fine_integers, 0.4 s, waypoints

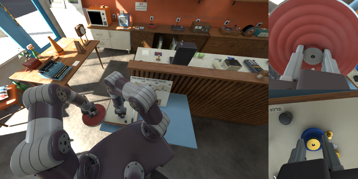R 326 -84 95, -1 0 -100, 54 84 0, 33. L 419 125 192, 0 0 -100, 0 -100 0, 38. Base. Camera 8 -35 926, 51 -29 -81, -49 -87 0
32642,-8439,9519,-8892,-30056,20,3282,41941,12544,19185,-31397,18,-71,3750,0,0,0

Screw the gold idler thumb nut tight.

32685,-8445,9621,-2566,-31223,71,1582,41888,12550,19393,-31476,20,75,2745,15,-47,3
